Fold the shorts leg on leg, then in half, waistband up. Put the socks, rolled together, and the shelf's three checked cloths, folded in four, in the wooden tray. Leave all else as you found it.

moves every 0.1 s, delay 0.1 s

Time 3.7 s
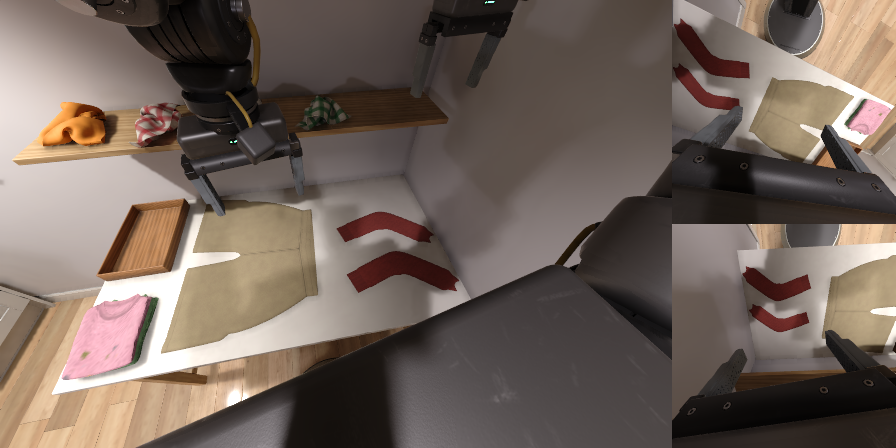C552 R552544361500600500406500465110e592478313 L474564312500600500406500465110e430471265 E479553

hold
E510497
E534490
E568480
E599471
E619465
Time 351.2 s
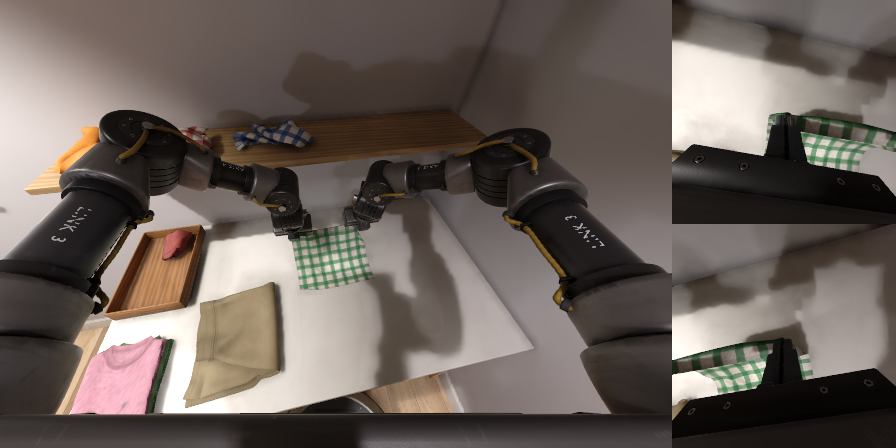C548 R520649385491588546598500519002e574554331 L469649375493589546599500515002e427548331 E500548

R497510515501501500500 L497510514
R497511515502501500500 L498511515501500500500
R498511515502500500500 L498512515502500501500
R497511515 L497511515
R497511515501500501500 L497510515
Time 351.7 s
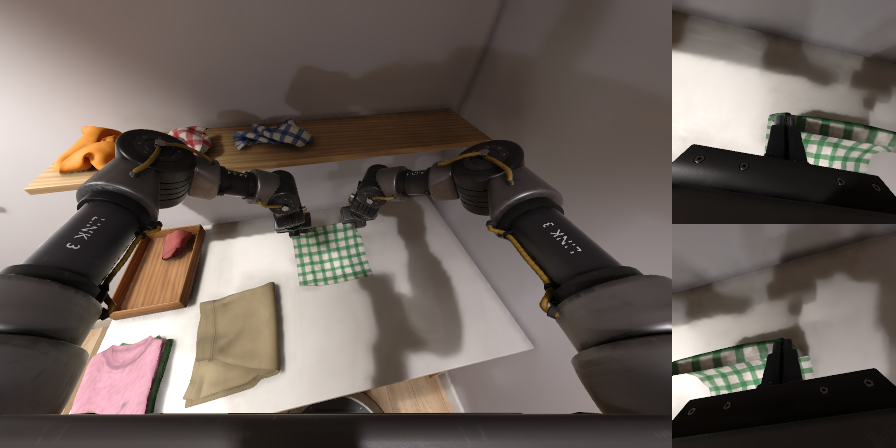C548 R519655394491587548598500519002e567561331 L467655384492587548599500515002e428556331 E500548

R497510514 L497510513501500500500
R498508510501500500500 L498508511
R499505507 L499506507501500500500e499509499
R499503504501500500500 L499503503
hold
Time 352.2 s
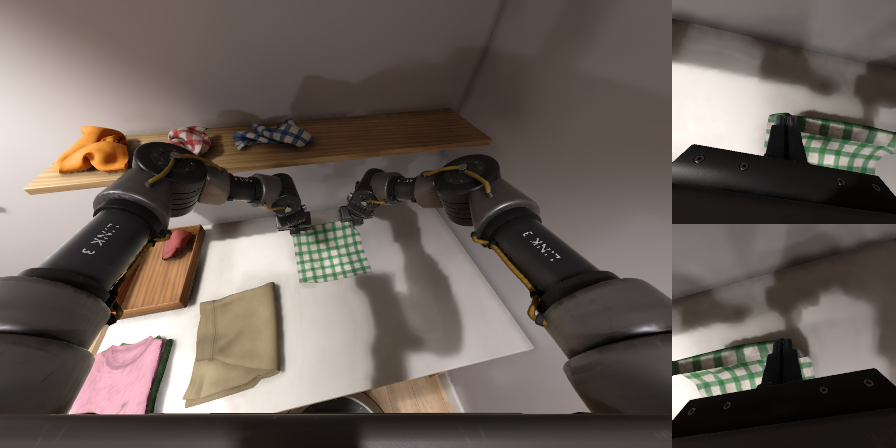C548 R517660400491587549598500519002e562566330 L466660390492587549599500515002e429561331 E500548

hold
hold
hold
R502498496 L501498497
R503497493501500500500 L502496494501500500500
R504495490 L504495490
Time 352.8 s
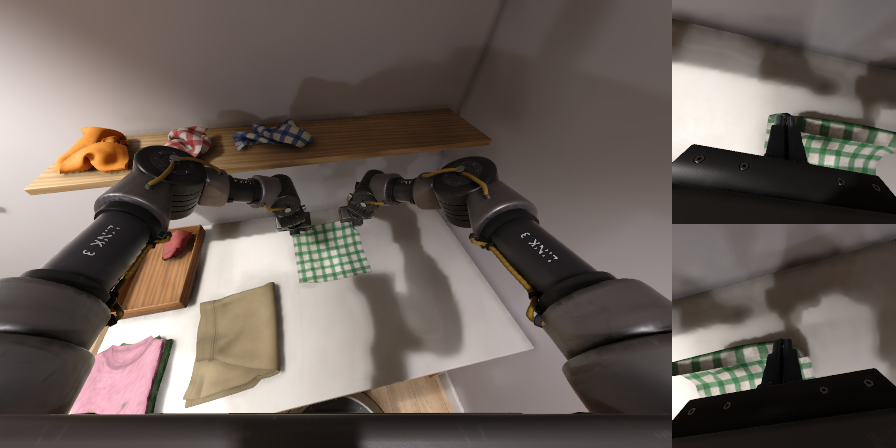C548 R518660399491587549598500519002e565565330 L466660389492587549599500515002e429561331 E500548

R504495487 L505495488501500500500
R505497486501500500500 L505496487502499500500
R504499486 L505498487
R504500487501500501500 L505500486501500500500
R504501487502500501500 L505501486502500500500
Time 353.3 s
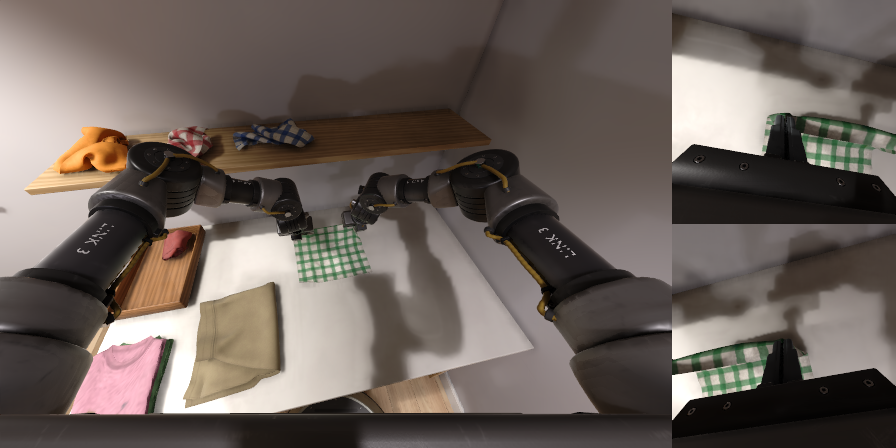C548 R520658393491586551598500519002e570563331 L468658384492585551599500516002e428560331 E500548

R505502486 L505502486502500500500
R505502486502500500500 L505502487502500501500
R504503487 L504503488
R504505488501500500500 L504505488501500500500
R504507489501500500500 L503507488501500500500
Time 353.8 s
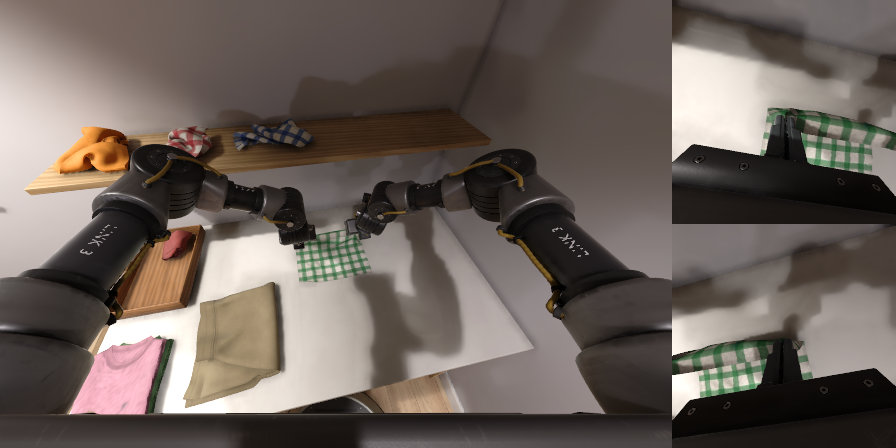C548 R522659386490584554598500519002e577563330 L471659376492584554599500516002e429561331 E500548

R503508489501500500500 L503509489502500501500
R503509489502500501500e503504499 L504510489
R503510489 L503510490502500500500
R503511489501500500500 L502511490
R502511490501500500500 L503512490501500500500
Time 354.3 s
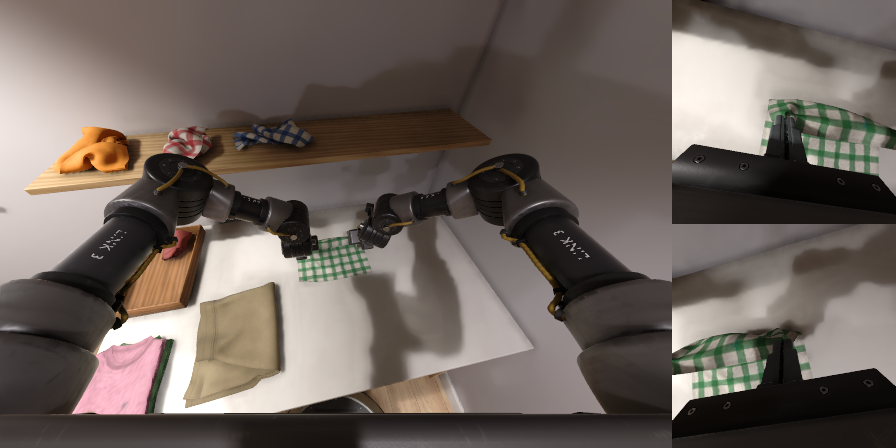C548 R524664380489582556598500519002e579566330 L472664370491582557599500516002e431566330 E500548

R502511490502500500500e507513497 L503511490501500500500
R503510490e512518495 L503510489502500500500
R503510489501500501500 L504510489
R503510489501500501500 L504509490501500501500
R503509490 L502509490
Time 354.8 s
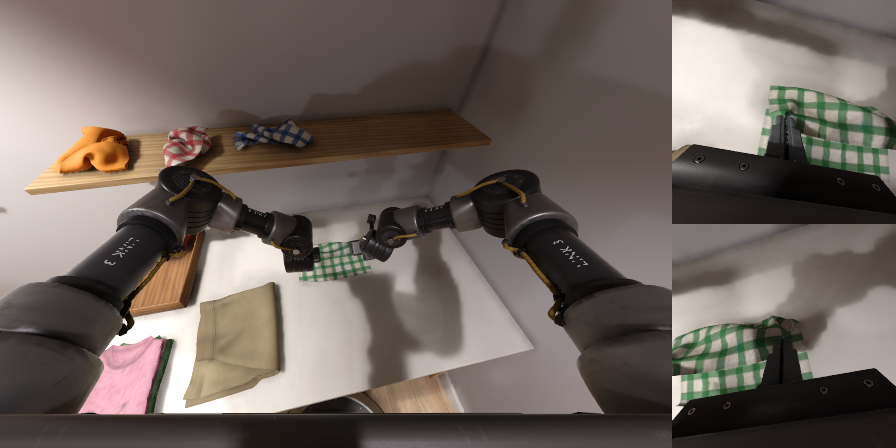C548 R525670374488581558598500519002e583573328 L474670364491580559599499516002e434572329 E500548

R502509489501500500500 L502510489501500500500
R502510489 L503510489e498516496
R503510489501500500500 L503510489501500500500e498518495
R503509490e507513495 L502509490
R502509490501500500500e509517493 L503509491502500500500
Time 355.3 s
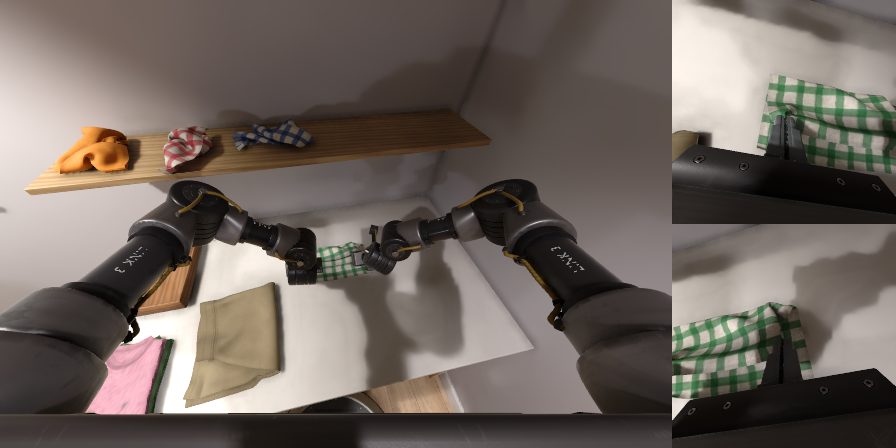C548 R527675368488580559598500519002e586578326 L476676358491580560599500516002e434579327 E500548

R502508492 L503507492
R502505495501500501500 L502505494
R500502497 L500503497
hold
hold
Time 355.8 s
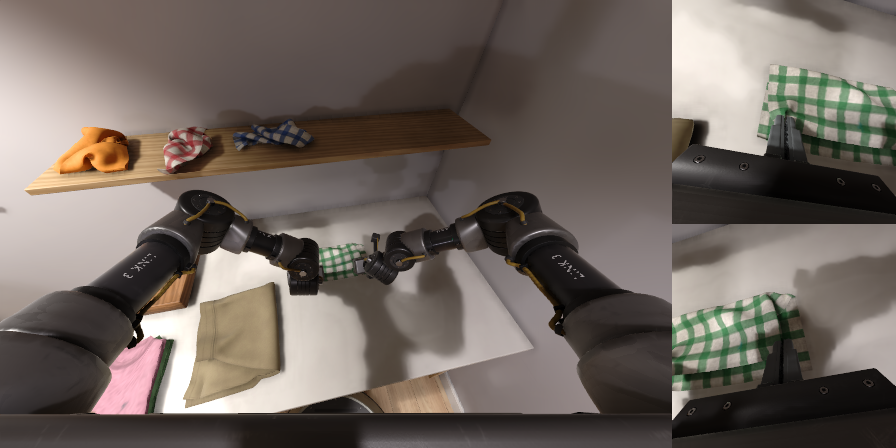C548 R527678365488579560598501519002e588581324 L477678356491579561599499515002e436582327 E500548

hold
hold
R501501499500501499500 L500501498
R501503497500502499500 L500502497
R500504495501502500500 L500503495
R500505494501502500500 L500504494
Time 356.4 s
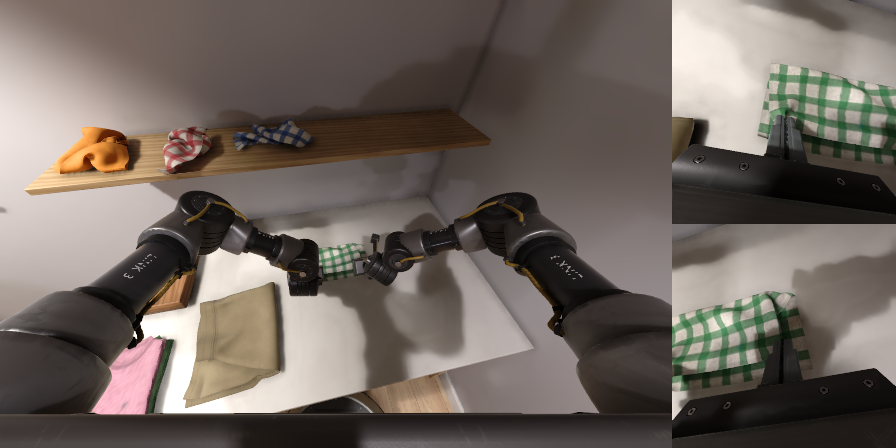C548 R528679365489579560598500518002e587582324 L477679355491579561599499516002e436583326 E500548

R501505494500502500500 L500505494
R501504494500503500500 L501505494500500501500
R501504494500503500500 L501504494
R501505494500502500500 L501504493
R501505494500502500500 L501505493
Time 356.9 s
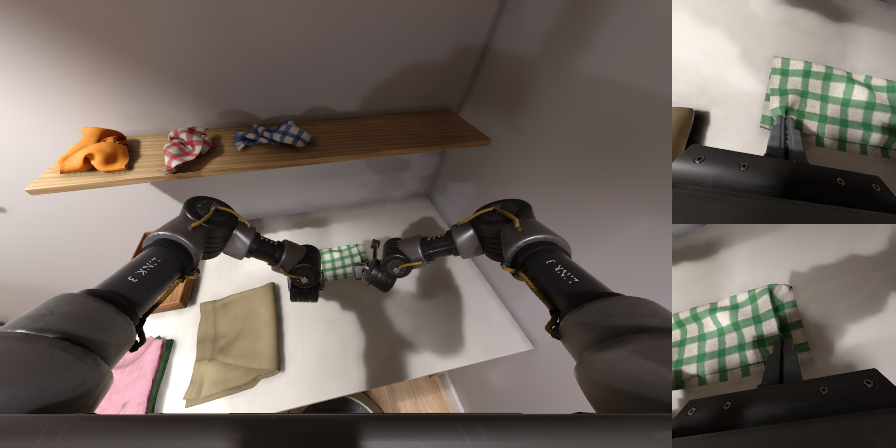C548 R528682361492579561599500513002e587586323 L477682351490579561599500515002e437586325 E500548

R501505494500503500500 L501504494
R501504495 L501503496
R501502496 L501502497
R501501498
L500501499
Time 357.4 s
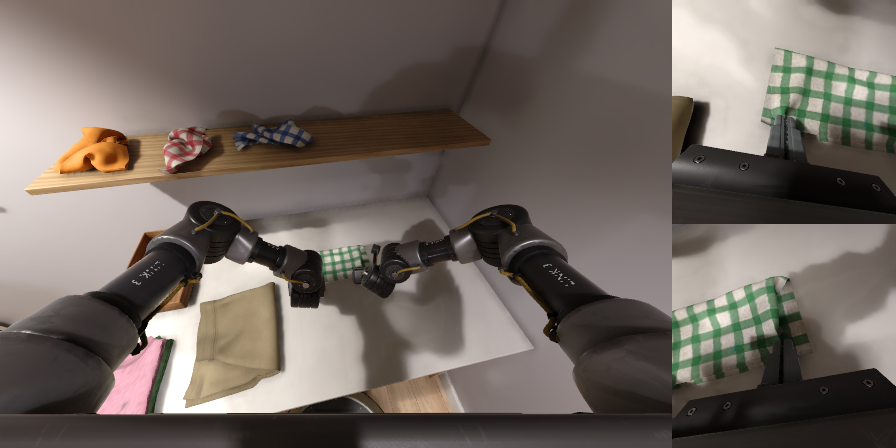C548 R528684359494579562599500511002e587588322 L477683349490579561599500516002e438588325 E500548

hold
hold
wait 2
R500502500 L500501500
R500503500 L500503500
R500503500 L500503500
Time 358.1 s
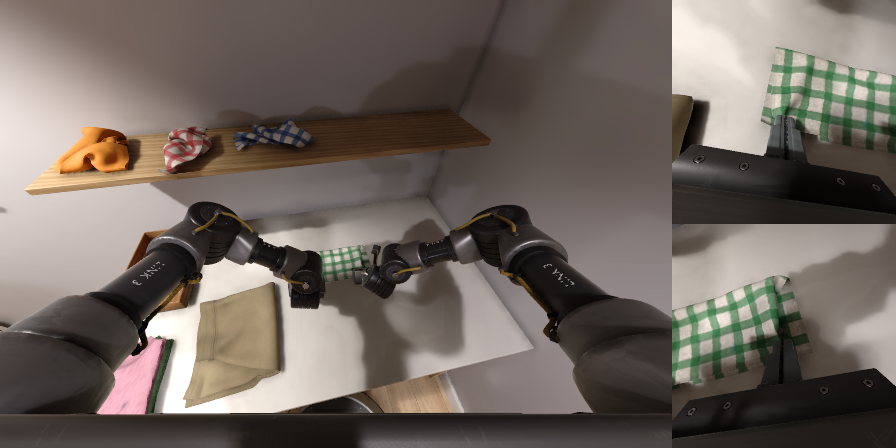C548 R529684359494579562599500511002e586588322 L477684349490579561599500516002e438588324 E500548

R500501501500501500510 L500501500500500500510
R502500501 L499500500
R504500501500500500516 L497500500500500500510
R505500501 L496500499
R504500501500500500508 L496500499500500500507
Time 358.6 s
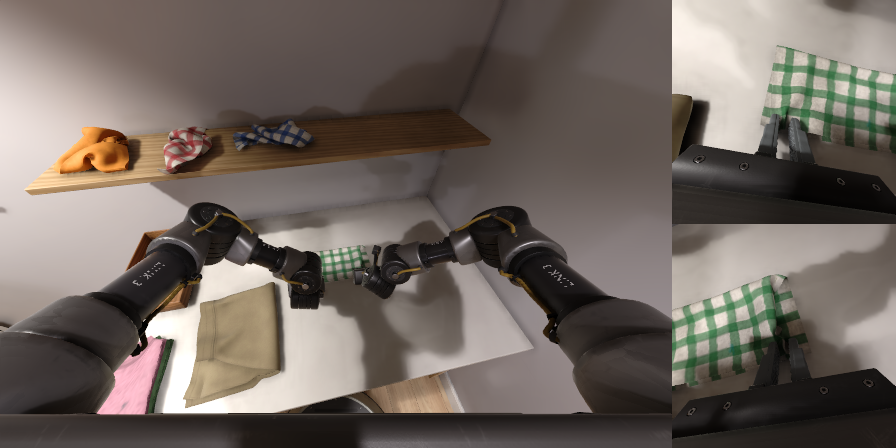C548 R530685359494579562599500510018e587588322 L477684349490579561599500515015e437588324 E500548

R504500501 L496500499
R504501501500500500508 L496500500500500500506
R504501501 L496501500
R504501501 L496501500
R503501501
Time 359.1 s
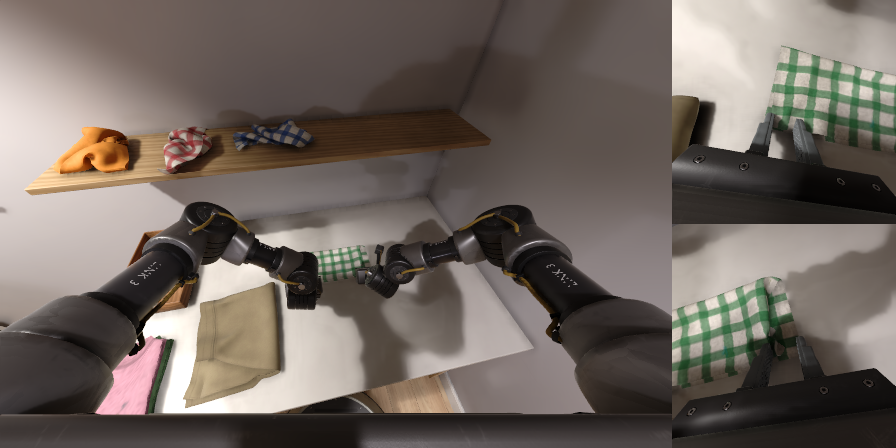C548 R532685360494578562600500510034e589587322 L475685349490579561599500515028e435588325 E500548

hold
hold
R500499500
R500495500
R500490501500500500495
R498492501500500502500
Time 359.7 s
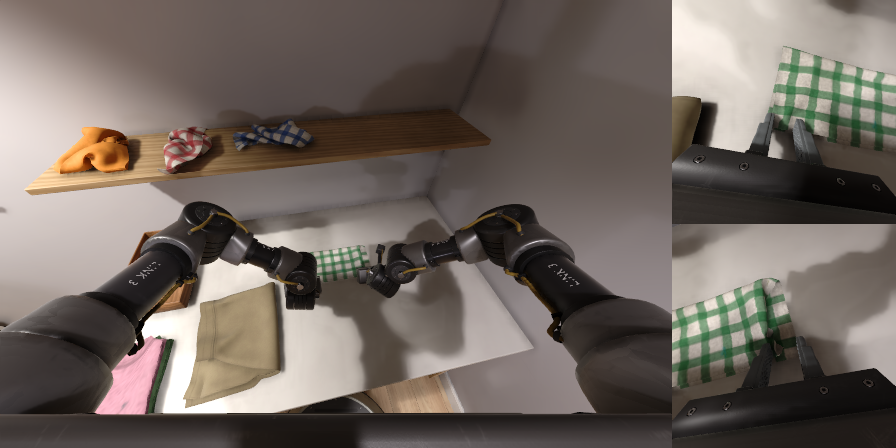C548 R532683360494579562599500510034e590586322 L474685349490579561599500515028e435588325 E500548

R496496500500500504500
R495499500499500505495
R495499500499500506495
R495499500500500506495
R496500500500500505495
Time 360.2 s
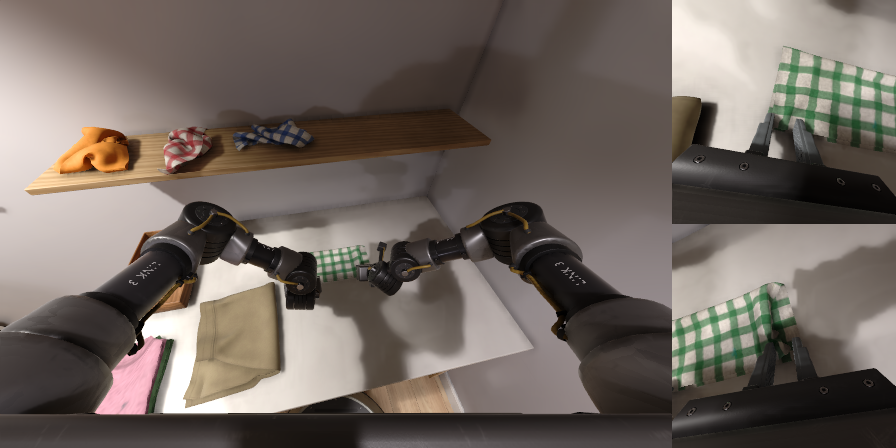C548 R530682360488578561599508510022e592585322 L474685349490579561599500515028e435588325 E500548

R498500501500500503495
R499500500500500501495
R500502500500500500496
R500505500
R500506500
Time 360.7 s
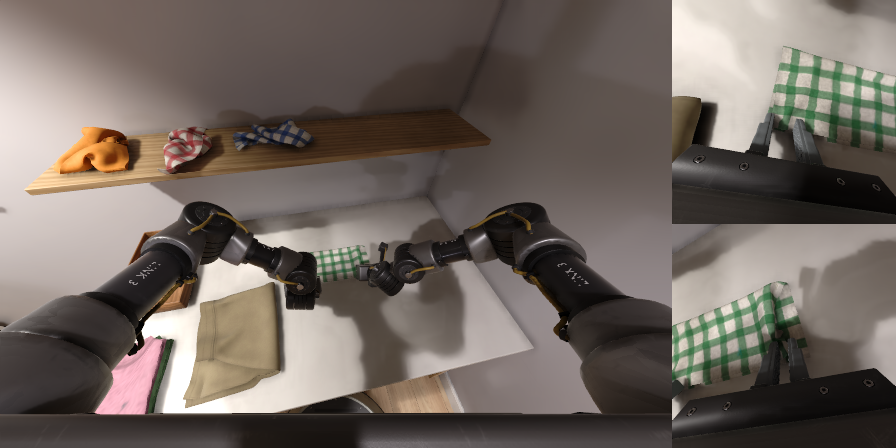C548 R530682360485578561599512510013e593586322 L474685349490579561599500515028e435588325 E500548

R499506500
hold
hold
hold
hold
R500501499499500501500
